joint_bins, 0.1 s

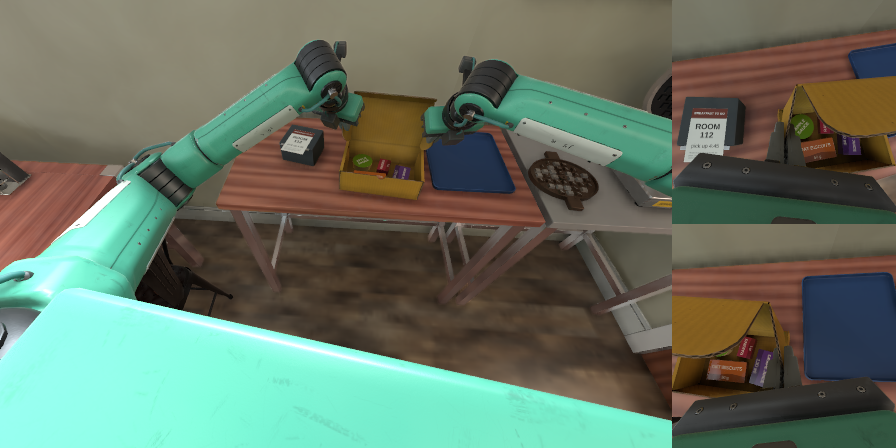R joints 89 35 -88 99 -118 69 53, 703 -106 137, 54 15 -83, 28 -96 1, 2. L joints 65 28 -54 100 -135 91 40, 700 111 146, 55 -12 -83, -25 -97 -2, 2. Torso joints 439. Base. Camera 126 15 533, 57 12 -81, 20 -98 0

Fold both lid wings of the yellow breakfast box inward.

127 125 127 130 119 135 147 1 127 125 126 131 117 133 144 0 128 128 128 128
